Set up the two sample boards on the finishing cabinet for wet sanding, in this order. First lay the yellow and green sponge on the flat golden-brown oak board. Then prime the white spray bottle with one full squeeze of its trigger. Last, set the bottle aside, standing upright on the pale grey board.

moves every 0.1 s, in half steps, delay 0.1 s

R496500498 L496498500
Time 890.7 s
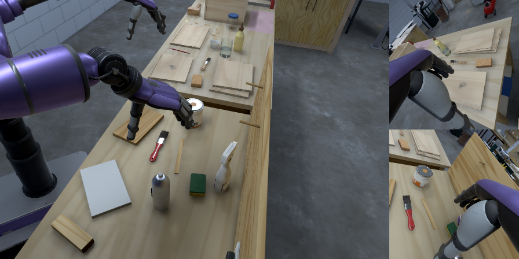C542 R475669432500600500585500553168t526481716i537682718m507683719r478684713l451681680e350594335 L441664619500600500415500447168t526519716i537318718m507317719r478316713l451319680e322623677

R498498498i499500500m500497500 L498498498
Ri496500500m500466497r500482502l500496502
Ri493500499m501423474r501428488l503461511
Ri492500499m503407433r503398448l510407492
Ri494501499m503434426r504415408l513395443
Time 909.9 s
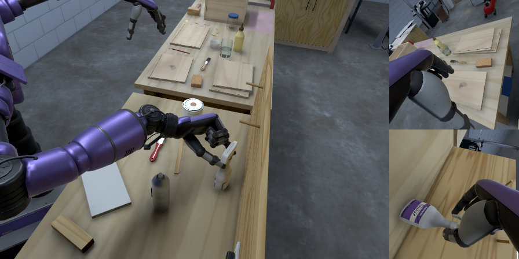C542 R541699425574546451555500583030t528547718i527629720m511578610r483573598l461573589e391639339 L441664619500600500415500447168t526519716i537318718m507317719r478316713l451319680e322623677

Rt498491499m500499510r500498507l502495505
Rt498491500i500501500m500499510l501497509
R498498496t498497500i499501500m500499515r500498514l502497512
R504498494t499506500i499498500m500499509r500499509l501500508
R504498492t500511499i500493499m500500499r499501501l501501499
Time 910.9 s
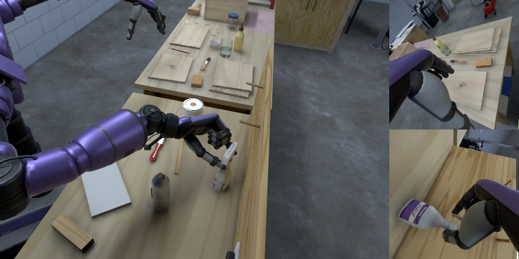C542 R542697424574545451555500583031t528545717i527628719m511576619r483571606l463570596e390638338 L442664619500600500415500447168t526519716i537318718m507317719r478316713l451319680e322623677

R488450498i500493499m500500495r500501495l500501496
R490462498m500501495r499501495l500501496
R494478498
Rm500502497r499502497l500501497
hold
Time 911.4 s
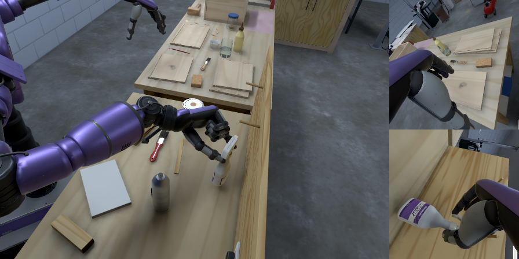C542 R540689425574546451555500584031t528545717i527627719m511577612r483572599l462572591e389636338 L442664619500600500415500447168t526519716i537318718m507317719r478316713l451319680e322623677

hold
R496494498m500501499r500502499l500501500
R494494498
R484492499500494498500
R468490499500488500500
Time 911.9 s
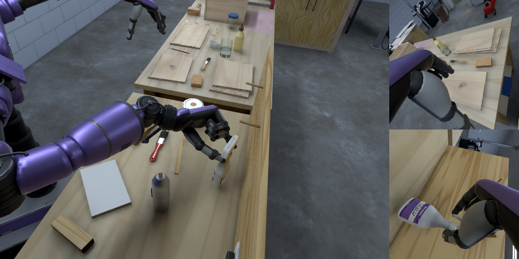C542 R540689425574546451555500584032t528545717i527627719m511579610r483575598l461574589e387635337 L442664619500600500415500447168t526519716i537318718m507317719r478316713l451319680e322623677

R446488500500480500500e470472487
R428484502500472500500e447456480
R414484503500466500500
R406484501500464502500
R406484501500464502500
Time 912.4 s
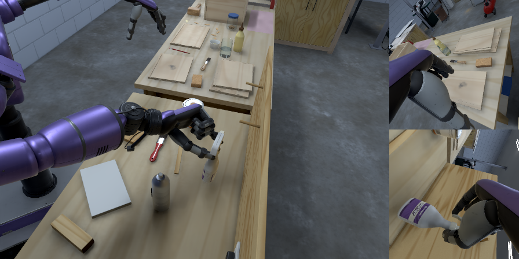C542 R523687427585544471533500595032t528545717i527627719m511579610r483575598l461574589e364618330 L442664619499600500415500447168t526519716i537318718m507317719r478316713l451319680e322623677

R408484501500464502500
R410484499500464504500
R410486497498464506500
R410486495498464504500
R412490493498466504500
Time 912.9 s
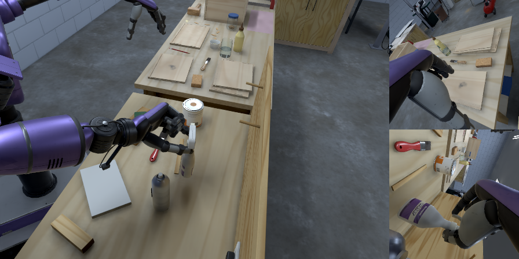C542 R499683430590543503497500600032t528545717i527627719m511579610r483575598l461574589e339605328 L441664619499600500415500447168t526519716i537318718m507317719r478316713l451319680e322623677

R414492489498466506500
R415492485498464506500
R415492483496464506500
R417496481496464504500
R419498479496464504500
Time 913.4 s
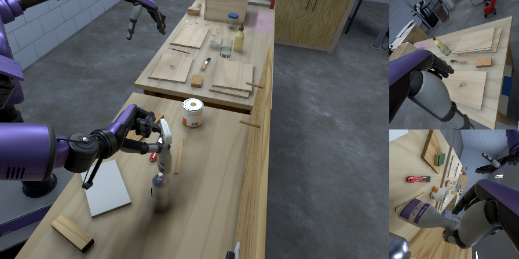C542 R475681429584543533463500593032t528545717i527627719m511579610r483575598l461574589e326594332 L441664619500600500415500447168t526519716i537318718m507317719r478316713l451319680e322623677

R421500475498464506500
R421498473498464506500t497506499
R421500471496462504500
R421500467496462504500
R423500465498462504500
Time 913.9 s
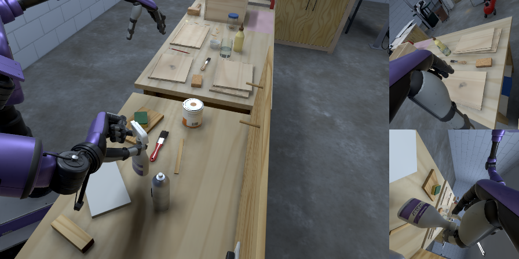C542 R452681424567543560433501575032t528545718i527627719m511579610r483575598l461574589e322591333 L441664619500600500415500447168t526519716i537318718m507317719r478316713l451319680e322623677

R423502465498462504500
R423502467496460504500
R423502467496460504500
R425504468498462504500
R433514472498466504500
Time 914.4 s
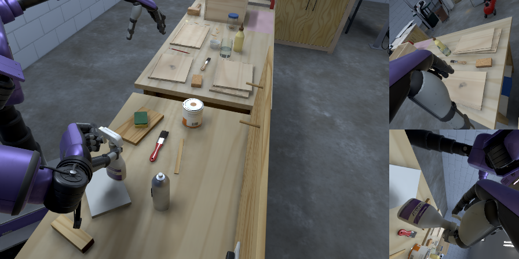C542 R429682416543544579412501547032t527545718i527627719m511579610r483575598l461574589e324592333 L441664619500600500415500447168t526519716i537318718m507317719r478316713l451319680e322623677

R445526478498470504500
R468538487498482502500
R488544496498492502500
R498538500
R498526500
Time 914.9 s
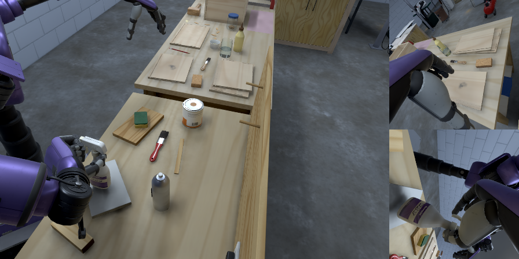C542 R419691413529544585405501532031t527546718i527627719m511579610r483575598l461574589e330596331 L441664619500600500415500447168t526519716i537318718m507317719r478316713l451319680e322623677

R498510498
R496500498
hold
hold
R498498498498500500500
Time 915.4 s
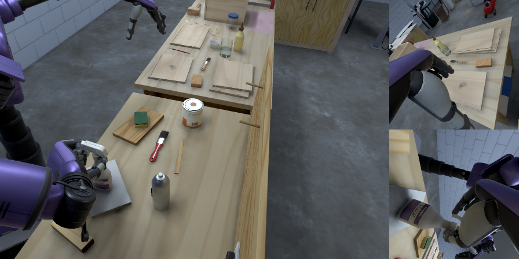C542 R419694413528545585405500532031t526546718i526627719m511579610r483575598l461574589e331596331 L441664619500600500415500447168t526519716i537318718m507317719r478316713l451319680e322623677

hold
R498500500500500500500t499503499i500497499
Rt501500500i501500500
R498498498t500498500i500502500
Rt500497500i500502500
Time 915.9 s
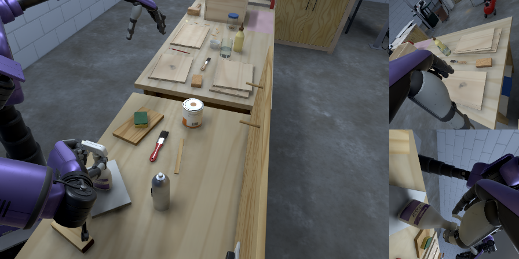C542 R419694413528546584405500532033t526545718i527629719m511579610r483575598l461574589e331596331 L441664619500600500415500447168t526519716i537318718m507317719r478316713l451319680e322623677

Rt500496500i500503500
Rt500487500i500508500m500499505r500499503l500499503
Rt500480500i500512500m500497512r501494506l501496509
Rt500486500i500512500m500497513r500497510l501498506
Rt500494500i500505500m500499512r500499506l502497508
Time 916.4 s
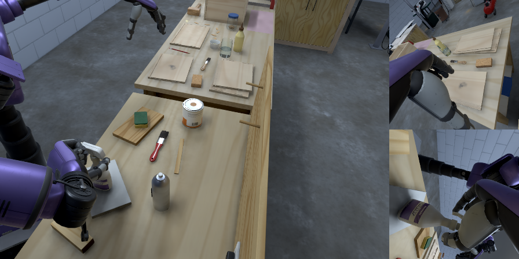C542 R419694413528546584405500532054t526528718i526640719m511576619r483571603l461571595e331596331 L441664619500600500415500447168t526519716i537318718m507317719r478316713l451319680e322623677

Ri500497500m500500508r500499504l502498507
R496498490t500494500i500502500r500500504l502498505
R489498474i500503500r500500504l501500503
R485494456m500500501r500500504l500500502
R480490443t500498500r499500504l500500502
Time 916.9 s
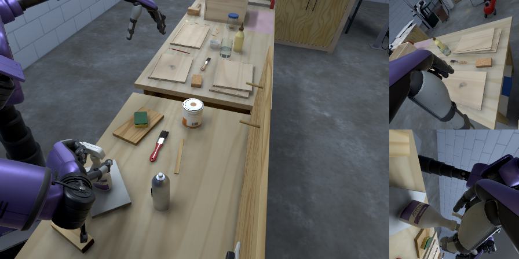C542 R417694408528545584405500532064t526520718i526645719m511576629r483570612l463569603e329595332 L441664619500600500415500447168t526519716i537318718m507317719r478316713l451319680e322623677

R478478439m500500501r499500504
R478460437
R480442439
R480432441
R482440451
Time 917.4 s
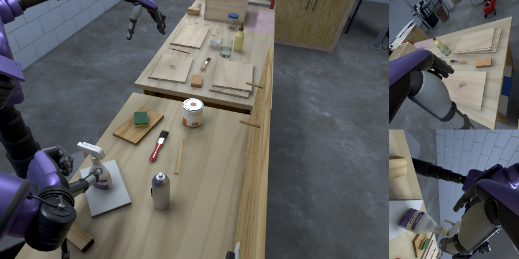C542 R412684393529545584405500532065t526519718i526645719m511576630r482570615l462568604e321591334 L441664619500600500415500447168t526519716i537318718m507317719r478316713l451319680e322623677

R487456464
R493474480
R498488492
hold
R498500500
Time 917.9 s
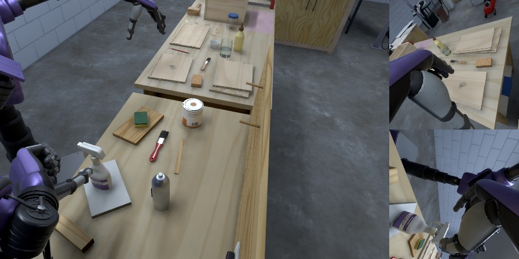C542 R410675386528546584405500532065t526519718i526645719m511576630r482570615l462568604e318589335 L441664619500600500415500447168t526519716i537318718m507317719r478316713l451319680e322623677

hold
hold
hold
R498502498
hold
hold
